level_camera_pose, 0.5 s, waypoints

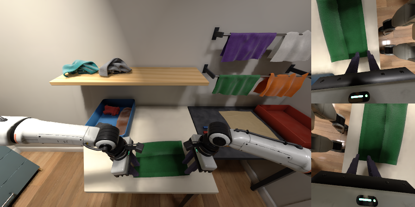R 146 535 204, -22 98 -1, -4 0 100, 31. L -90 535 194, 22 97 1, 4 0 -100, 31. Base. Head 0 38. Camera 577, 0 61 79, 100 0 0
R537634301478598499496500600031 L477634298522597501504500400031 B500500500 E500500

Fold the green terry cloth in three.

R536640301 L478640298
